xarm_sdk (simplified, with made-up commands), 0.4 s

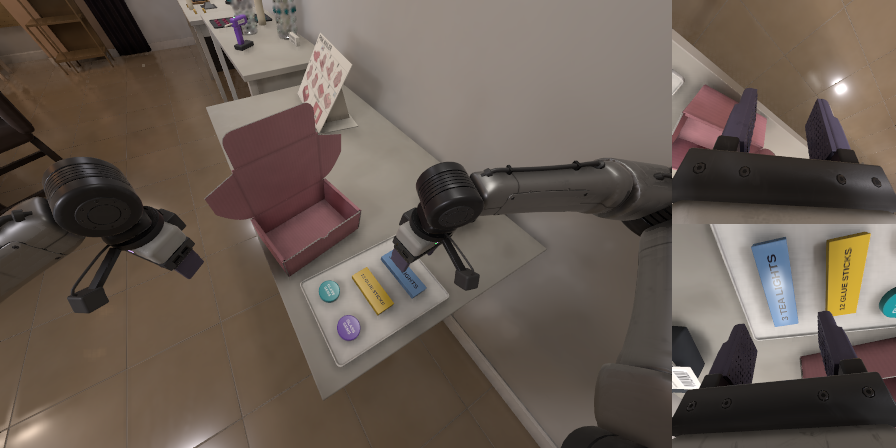R 370 -256 121, 0 0 -100, -16 99 0, 61. L 502 170 162, 0 0 -100, 68 73 0, 50. Base. Head -22 55. Camera 227 -27 533, 54 -22 -82, -37 -93 0
right.set_servo_cartesian([369.6, -256.1, 121.3, 179.9, -0.1, -170.6])
right.set_gripper_position(556)
left.set_servo_cartesian([501.8, 170.0, 161.5, 180.0, 0.1, 136.8])
left.set_gripper_position(449)
base.move(0.0, 0.0, 0.0)
head.move(-22.0, 54.6)

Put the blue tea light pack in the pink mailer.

right.set_servo_cartesian([370.1, -256.6, 112.3, 180.0, -0.1, -170.9])
left.set_servo_cartesian([501.9, 170.0, 161.5, 180.0, 0.2, 136.8])
base.move(0.0, 0.0, 0.1)
